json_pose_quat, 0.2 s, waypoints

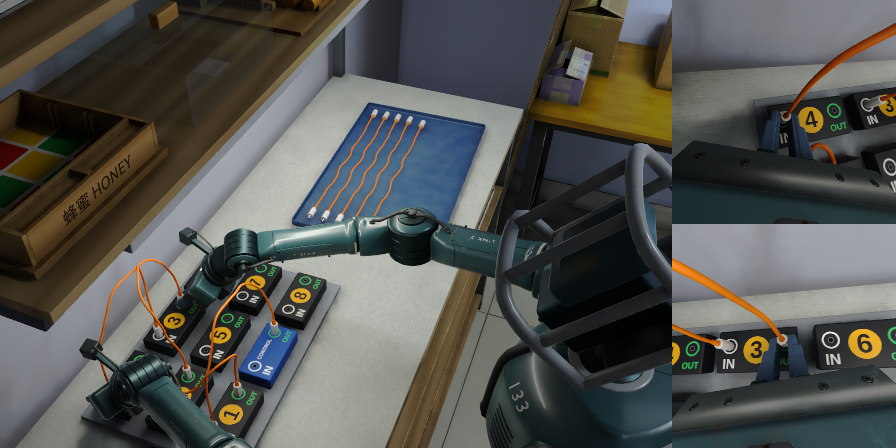R 760 -131 880, 63 8 -77, 15 -99 2, 12. L 759 105 882, 61 -23 -76, -36 -93 0, 13. Base. Camera 135 634 1882, 28 -70 -65, -93 -37 0
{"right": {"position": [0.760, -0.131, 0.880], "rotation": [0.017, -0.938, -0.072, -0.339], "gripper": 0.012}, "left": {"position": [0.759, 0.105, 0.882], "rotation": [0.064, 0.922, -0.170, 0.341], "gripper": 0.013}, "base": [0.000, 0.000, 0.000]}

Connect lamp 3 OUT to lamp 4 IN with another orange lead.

{"right": {"position": [0.760, -0.130, 0.881], "rotation": [0.018, -0.938, -0.076, -0.339], "gripper": 0.000}, "left": {"position": [0.759, 0.105, 0.883], "rotation": [0.063, 0.925, -0.170, 0.335], "gripper": 0.000}}
